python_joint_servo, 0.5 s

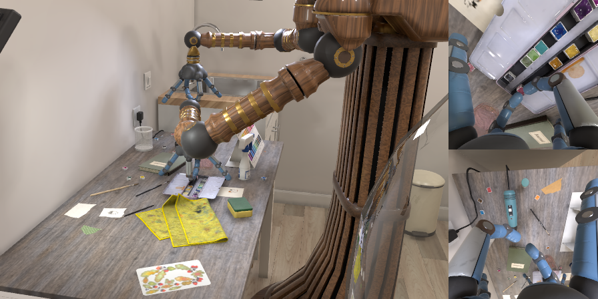R joints 87 82 -91 96 81 -90 -114, 561 -661 214, 0 0 -100, -55 84 0, 21, tips 0 -20 163, 144 0 160, 0 20 163, -146 0 157. L joints 6 55 -90 91 58 -83 -14, 509 -209 17, -5 -13 -99, 15 98 -14, 9, tips 0 14 163, 136 0 165, 0 -15 164, -135 0 167. Torso joints 346. Base. Camera 342 1567 749, 3 -95 -33, -100 -4 3
right.servo_j([1.522, 1.423, -1.586, 1.677, 1.420, -1.571, -1.994])
right.gripper.move(0.021)
right.move_thumb(0.000, -0.020, 0.163)
right.move_index(0.144, 0.000, 0.160)
right.move_middle(0.000, 0.020, 0.163)
right.move_ring(-0.146, 0.000, 0.157)
left.servo_j([0.109, 0.960, -1.571, 1.595, 1.020, -1.453, -0.247])
left.gripper.move(0.009)
left.move_thumb(0.000, 0.014, 0.163)
left.move_index(0.136, 0.000, 0.165)
left.move_middle(0.000, -0.015, 0.164)
left.move_ring(-0.135, 0.000, 0.167)
torso.move(0.346)
base.move(0.000, 0.000, 0.000)

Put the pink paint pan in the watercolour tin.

right.move_thumb(0.000, -0.020, 0.162)
right.move_index(0.147, 0.000, 0.156)
right.move_middle(0.000, 0.020, 0.162)
left.servo_j([0.062, 0.981, -1.580, 1.576, 0.999, -1.493, -0.208])
left.gripper.move(0.000)
left.move_thumb(0.000, 0.013, 0.162)
left.move_middle(0.000, -0.012, 0.162)
left.move_ring(-0.141, 0.000, 0.161)
